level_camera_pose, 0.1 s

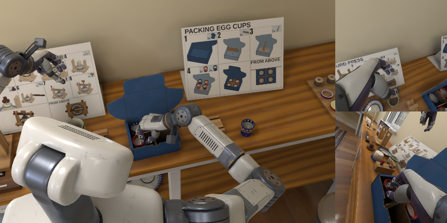R -112 997 756, -26 97 2, -91 -25 32, 0, tips 15 41 124, 23 53 126, 9 54 124, -10 42 56, -22 42 51. L -375 751 850, 48 87 12, 24 0 -97, 50, tips 15 -14 125, 24 -79 126, 6 -79 125, -10 -40 66, -22 -40 60. Base. Camera 1065, -2 74 67, 100 3 0
R472749439474597502409475532000t500500500i500500500m500500500r500500500l500500500 L406688463548587512524500403050t500500500i500500500m500500500r500500500l500500500 B500500500

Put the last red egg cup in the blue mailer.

R472752439474597502409475532000t504526488i497485494m496486492 Li500501500l500501500
